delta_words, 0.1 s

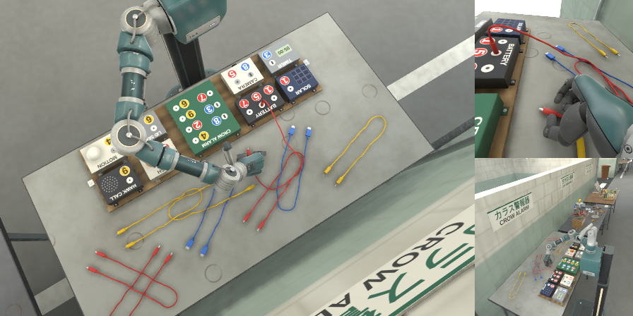R 48 1182 306, -9 87 49, 98 1 17, 12, tips 17 28 107, 18 66 108, 7 44 74, -10 40 66, -21 39 59. Base. Camera 1187, 0 97 24, 100 0 0

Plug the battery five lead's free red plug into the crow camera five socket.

R right 2 down 4 away 1 tipaway 0t500500500i500500500m500500500r500500500l500500500 B500500500
